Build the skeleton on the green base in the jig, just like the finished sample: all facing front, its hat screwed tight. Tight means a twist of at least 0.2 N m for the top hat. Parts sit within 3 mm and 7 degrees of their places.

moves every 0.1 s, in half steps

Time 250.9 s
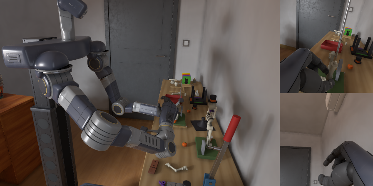C521 R522590459483499599543410506011t515529624i515565625m507543574r490540566l478539560e467576374 L562642540565561546536528411002t517467625i516443626m506455563r490457556l478458551e468625524

hold
hold
L500498500500500500500
hold
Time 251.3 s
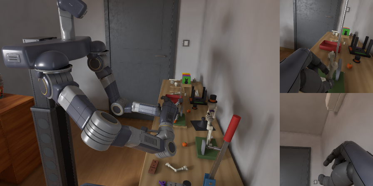C521 R522590459483499599543410506011t515529624i515565625m507543574r490540566l478539560e467576374 L562641540565562544533529410002t515466624i516443626m506455563r490457556l478458551e467625524

hold
L498500501496492495500
L500502500494486492500
hold
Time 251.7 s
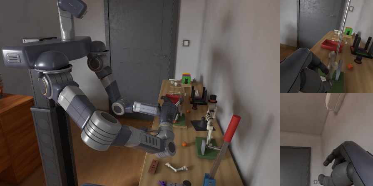C521 R522590459483499599543410506011t515529624i515565625m507543574r490540566l478539560e467576374 L562642540564561546539526412002t515466624i516443626m506455563r490457556l478458551e469624523

L498502501
L496504502
L496506502
L500502500
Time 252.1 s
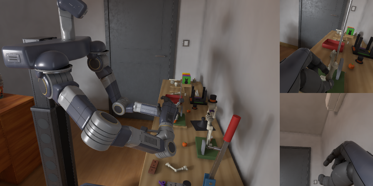C521 R522590459483499599543410506011t515529624i515565625m507543574r490540566l478539560e467576374 L562643540564561547540526412002t515466624i516443626m506455563r490457556l478458551e469624523

L503500497
L504498494
L502498495497500499500
L498498501492498497500
